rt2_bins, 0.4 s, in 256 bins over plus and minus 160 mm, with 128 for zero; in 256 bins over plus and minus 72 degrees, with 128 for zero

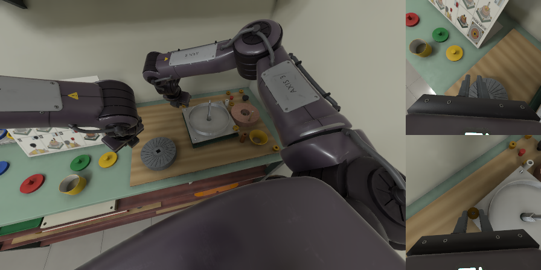R 641 -170 965, 36 -35 -87, -70 -71 0, 26. L 488 107 1016, 44 25 -86, 50 -87 0, 15. Base. Head -25 54. Camera 123 -31 1438, 52 -25 -82, -43 -90 0

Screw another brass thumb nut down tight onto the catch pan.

0 128 129 124 128 128 128 254 128 128 128 128 128 128 221 128 128 128 128 128
